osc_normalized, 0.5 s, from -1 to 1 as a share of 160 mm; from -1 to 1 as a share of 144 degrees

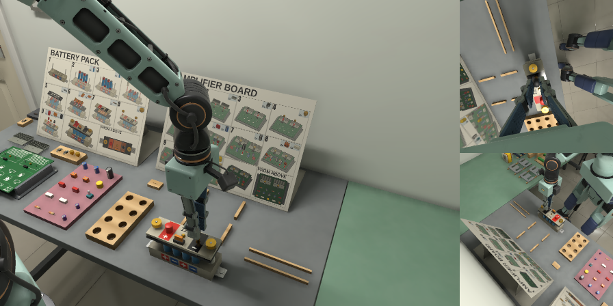R 388 30 129, 0 0 -100, -94 -34 0, 16. Base. Camera 81 -350 675, 58 55 -59, 70 -72 2

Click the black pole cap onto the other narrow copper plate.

[0.002, -0.013, -0.065, 0.000, 0.000, 0.000, 1.00, 0.000, 0.000, 0.000]
